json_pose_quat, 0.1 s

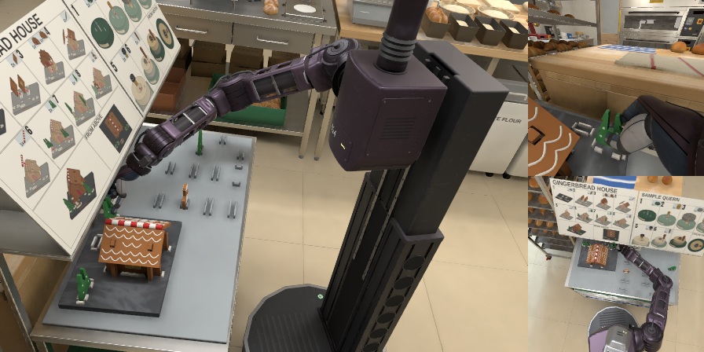R 637 -75 72, 16 57 -80, 96 -29 -2, 0, tips 14 31 104, 13 47 105, 6 38 53, -9 36 47, -18 35 43. Base. Camera 520 744 855, -23 -74 -63, -97 21 11
{"arm": {"position": [0.637, -0.075, 0.072], "rotation": [0.193, -0.764, -0.564, -0.246], "gripper": 0.000, "thumb": [0.014, 0.031, 0.104], "index": [0.013, 0.047, 0.105], "middle": [0.006, 0.038, 0.053], "ring": [-0.009, 0.036, 0.047], "little": [-0.018, 0.035, 0.043]}, "base": [0.000, 0.000, 0.000]}

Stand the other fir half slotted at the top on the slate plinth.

{"arm": {"position": [0.634, -0.072, 0.070], "rotation": [0.164, -0.737, -0.599, -0.268], "thumb": [0.015, 0.040, 0.101], "index": [0.015, 0.037, 0.102], "little": [-0.018, 0.035, 0.042]}}
